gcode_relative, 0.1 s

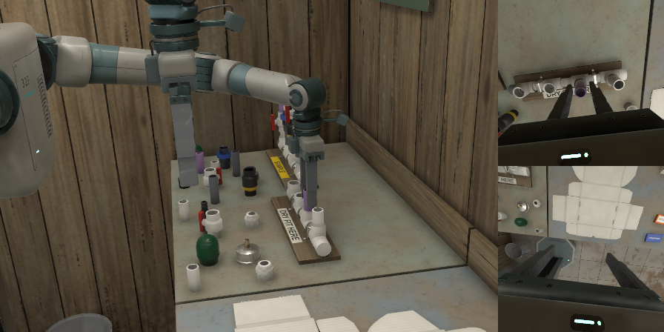R 419 -315 396, 0 0 -100, 0 -100 0, 128. L 691 146 104, 0 0 -100, 4 -100 0, 43. Base. Camera 440 -1114 682, 8 93 -36, 99 -11 -6

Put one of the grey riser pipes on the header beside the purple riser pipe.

T2 G91 G1 X0.1 Y0.6 Z5.5
